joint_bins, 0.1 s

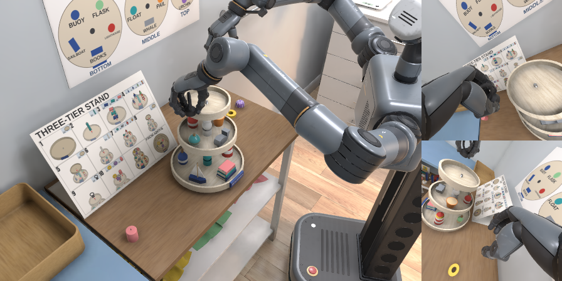R joints 102 75 -74 105 105 -64 15, 600 -128 304, 0 -1 -100, 77 64 0, 42, tips 17 18 124, 26 76 125, 6 76 125, -13 40 67. L joints 111 81 -86 105 94 -69 43, 621 220 329, 0 -1 -100, -99 12 0, 22, tips 16 -27 123, 25 -64 125, 6 -67 125, -14 -59 121. Torso joints 542. Base. Camera 393 1018 970, 16 -72 -68, -98 -21 0

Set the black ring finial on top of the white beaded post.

128 128 128 128 128 128 128 111 128 128 128 128 128 128 128 128 128 128 128 128 133 118 127 131 122 118 154 18 128 128 128 128 128 128 128 128 128 128 128 128 128 128 128 128
